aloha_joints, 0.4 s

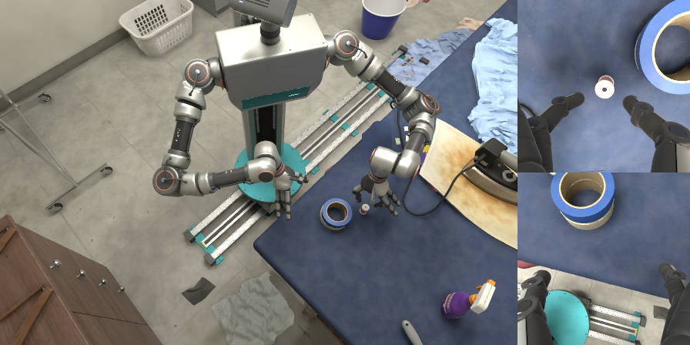R joints 62 31 -69 120 -126 78 -57, 470 -8 882, 36 41 -84, 75 -66 0, 126, tips 0 -73 145, 23 103 129, 0 72 147, -23 103 129. L joints 56 45 -52 103 -118 97 -82, 553 243 864, 19 -3 -98, -59 -80 -9, 44, tips 0 32 145, 23 -101 131, 0 -30 147, -23 -103 129. Torso joints 642. Base. Camera 934 -221 2006, -47 8 -88, 23 97 -4
[0.971, 0.791, -0.903, 1.794, -2.054, 1.694, -1.428, 0.35, 0.000, 0.032, 0.145, 0.023, -0.101, 0.131, 0.000, -0.030, 0.147, -0.023, -0.103, 0.129, 1.085, 0.547, -1.205, 2.095, -2.200, 1.363, -1.002, 1.00, 0.000, -0.073, 0.145, 0.023, 0.103, 0.129, 0.000, 0.072, 0.147, -0.023, 0.103, 0.129, 0.642, 0.000, 0.000, 0.000]

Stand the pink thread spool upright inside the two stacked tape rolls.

[0.938, 0.784, -0.923, 1.762, -2.088, 1.642, -1.445, 0.28, 0.000, 0.028, 0.144, 0.023, -0.103, 0.129, 0.000, -0.024, 0.146, -0.023, -0.102, 0.129, 1.085, 0.547, -1.205, 2.095, -2.200, 1.363, -1.002, 1.00, 0.000, -0.073, 0.145, 0.023, 0.103, 0.130, 0.000, 0.071, 0.147, -0.023, 0.103, 0.129, 0.642, 0.000, 0.000, 0.000]
